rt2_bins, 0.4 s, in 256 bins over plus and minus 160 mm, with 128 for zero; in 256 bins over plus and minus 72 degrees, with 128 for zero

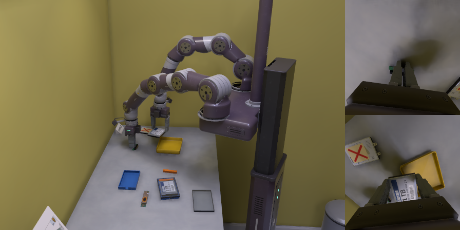R 470 -80 907, 0 0 -100, -100 -9 0, 69. L 570 46 836, -1 0 -100, 31 -95 0, 11. Base. Camera -420 1451 1736, 43 -81 -39, -88 -47 1

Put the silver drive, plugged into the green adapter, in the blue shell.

0 128 128 128 128 128 128 94 124 130 157 128 128 145 255 128 128 128
